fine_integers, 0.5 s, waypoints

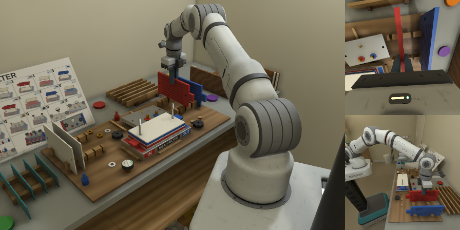R 498 -593 150, 0 -3 -100, -42 -91 3, 10. Base. Camera 55 580 703, 31 -81 -50, -93 -36 1
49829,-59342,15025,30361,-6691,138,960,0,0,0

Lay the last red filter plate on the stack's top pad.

50686,-52275,20828,26054,-12435,4989,0,-27,0,0
